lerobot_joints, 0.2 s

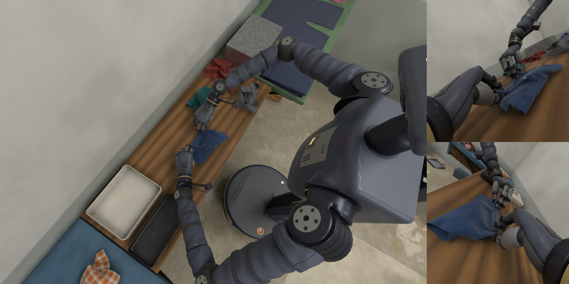R joints 73 30 -106 79 -40 29 101, 525 -8 24, 2 27 -96, 5 96 27, 1, tips 16 41 123, 24 58 125, 6 56 125, -10 41 61, -21 39 55. L joints 31 51 -69 89 8 26 51, 508 114 27, 29 -67 -68, -50 50 -71, 0, tips 14 -40 125, 23 -52 125, 7 -54 126, -10 -41 62, -21 -40 55. Torso joints 716. Base. Camera 311 347 876, 14 -35 -92, -85 -52 7
{"right_j1.pos": 73.1, "right_j2.pos": 30.0, "right_j3.pos": -106.3, "right_j4.pos": 79.0, "right_j5.pos": -39.8, "right_j6.pos": 29.5, "right_j7.pos": 100.8, "right_grip.pos": 1, "right_thumb_x.pos": 16.2, "right_thumb_y.pos": 41.2, "right_thumb_z.pos": 123.2, "right_index_x.pos": 24.0, "right_index_y.pos": 57.5, "right_index_z.pos": 125.3, "right_middle_x.pos": 6.3, "right_middle_y.pos": 56.2, "right_middle_z.pos": 124.5, "right_ring_x.pos": -10.0, "right_ring_y.pos": 41.3, "right_ring_z.pos": 60.5, "right_little_x.pos": -21.1, "right_little_y.pos": 39.4, "right_little_z.pos": 55.4, "left_j1.pos": 31.3, "left_j2.pos": 50.8, "left_j3.pos": -68.6, "left_j4.pos": 89.1, "left_j5.pos": 8.4, "left_j6.pos": 25.7, "left_j7.pos": 51.3, "left_grip.pos": 0, "left_thumb_x.pos": 14.2, "left_thumb_y.pos": -40.1, "left_thumb_z.pos": 124.6, "left_index_x.pos": 22.9, "left_index_y.pos": -52.1, "left_index_z.pos": 125.3, "left_middle_x.pos": 6.7, "left_middle_y.pos": -54.3, "left_middle_z.pos": 126.2, "left_ring_x.pos": -9.7, "left_ring_y.pos": -40.8, "left_ring_z.pos": 62.1, "left_little_x.pos": -21.0, "left_little_y.pos": -40.1, "left_little_z.pos": 54.6, "t1.pos": 715.9, "forward.pos": 0.0, "left.pos": 0.0, "turn_left.pos": 0.0}

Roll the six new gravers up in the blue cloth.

{"right_j1.pos": 73.3, "right_j2.pos": 30.4, "right_j3.pos": -106.2, "right_j4.pos": 79.2, "right_j5.pos": -39.8, "right_j6.pos": 29.8, "right_j7.pos": 100.7, "right_grip.pos": 18, "right_thumb_x.pos": 15.2, "right_thumb_y.pos": 31.2, "right_thumb_z.pos": 124.2, "right_index_x.pos": 23.0, "right_index_y.pos": 61.5, "right_index_z.pos": 125.3, "right_middle_x.pos": 6.3, "right_middle_y.pos": 62.2, "right_middle_z.pos": 125.5, "right_ring_x.pos": -10.1, "right_ring_y.pos": 41.1, "right_ring_z.pos": 62.3, "right_little_x.pos": -20.7, "right_little_y.pos": 39.3, "right_little_z.pos": 59.0, "left_j1.pos": 32.5, "left_j2.pos": 50.9, "left_j3.pos": -69.5, "left_j4.pos": 88.9, "left_j5.pos": 8.1, "left_j6.pos": 25.4, "left_j7.pos": 52.4, "left_grip.pos": 10, "left_thumb_x.pos": 15.2, "left_thumb_y.pos": -36.1, "left_thumb_z.pos": 123.6, "left_index_x.pos": 23.6, "left_index_y.pos": -59.6, "left_index_z.pos": 124.5, "left_middle_x.pos": 5.7, "left_middle_y.pos": -57.3, "left_middle_z.pos": 125.2, "left_ring_x.pos": -9.7, "left_ring_y.pos": -40.8, "left_ring_z.pos": 64.1, "left_little_x.pos": -21.2, "left_little_y.pos": -39.7, "left_little_z.pos": 57.1, "t1.pos": 715.9, "forward.pos": 0.0, "left.pos": 0.0, "turn_left.pos": 0.0}
